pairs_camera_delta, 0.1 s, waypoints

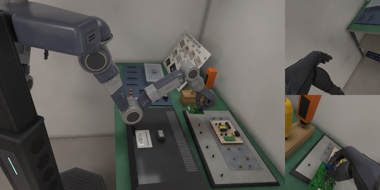R 292 59 958, -7 82 57, 99 -1 13, 7, tips 16 36 124, 23 59 125, 6 57 125, -10 43 56, -22 41 51. L -522 -241 1127, -7 82 57, -29 53 -80, 96, tips 15 12 123, 21 -106 124, 4 -106 125, -13 -107 122, -28 -104 102. Base. Camera 689, 7 -82 -57

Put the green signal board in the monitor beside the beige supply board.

R: position x=+36 y=+25 z=-32 rotation rx=-0.2 ry=+0.2 rz=-0.3 grip=-7 thumb thumb_x=+1 thumb_y=+19 thumb_z=-7 index index_x=-1 index_y=-9 index_z=-3 middle middle_x=-1 middle_y=-12 middle_z=-6 ring ring_x=+0 ring_y=+0 ring_z=+0 little little_x=+0 little_y=+0 little_z=+0 | L: position x=-1 y=+0 z=+0 | base forward=+0 left=+0 turn_left=+0.0
